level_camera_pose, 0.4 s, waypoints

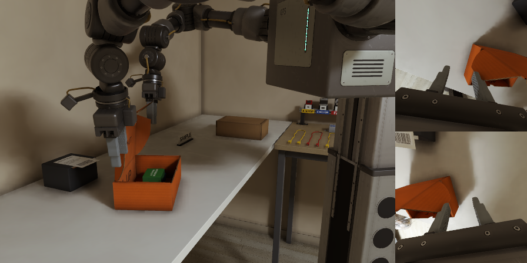R -157 215 1052, -2 97 -23, 5 23 97, 47. L -175 213 667, 1 98 22, 5 -22 97, 48. Base. Camera 1191, 0 23 97, 100 0 0
R461554513498597477505523597047 L456553417501598522505478597048 B500500500

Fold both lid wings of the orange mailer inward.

R468555501499597477505523597048 L464555428501597522505478597048
